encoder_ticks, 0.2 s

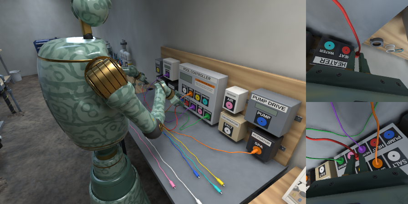R joints 30 0 -50 93 13 -97 98, 523 -1 134, 72 -1 -70, 22 95 21, 12. L joints 8 58 -15 94 44 -53 53, 508 513 112, 67 20 -72, -27 96 2, 12. Torso joints 403. Base. Camera -37 -734 655, 38 79 -48, 89 -46 -6
2388,2047,1483,3107,2199,948,3160,12,2138,2708,1877,3115,2552,1443,2650,12,403,0,0,2048

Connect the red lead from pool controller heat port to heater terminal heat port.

2444,2050,1435,3010,2221,1103,3094,0,2238,2707,1787,2987,2666,1559,2425,0,403,0,0,2048
